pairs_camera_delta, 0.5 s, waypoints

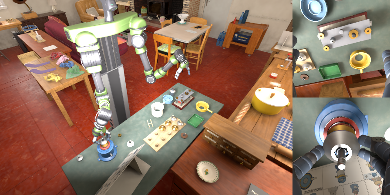R -309 307 1089, 3 75 66, 77 -44 47, 51, tips 0 -35 145, 12 33 146, -12 34 146. L 349 -211 1449, 3 75 66, 91 -29 29, 126, tips 0 75 145, 12 -74 147, -12 -74 147. Base. Camera 1875, -3 -75 -66

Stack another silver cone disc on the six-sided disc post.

R: position x=+1 y=+3 z=+2 rotation rx=+0.0 ry=+0.1 rz=+0.0 grip=-15 thumb thumb_x=+0 thumb_y=+5 thumb_z=+0 index index_x=+0 index_y=-3 index_z=-1 middle middle_x=+0 middle_y=-4 middle_z=-1 | base forward=+0 left=+0 turn_left=+0.0
